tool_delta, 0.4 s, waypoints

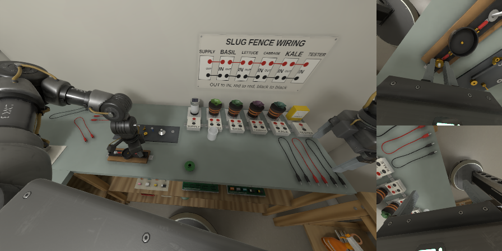R 436 346 202, 0 100 0, -18 0 -98, 110. L -246 568 320, 0 100 0, -48 0 88, 21. Base. Camera 616, 0 75 66, 100 0 0

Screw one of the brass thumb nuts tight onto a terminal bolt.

R500500500 L500500501500500575479 B500500500
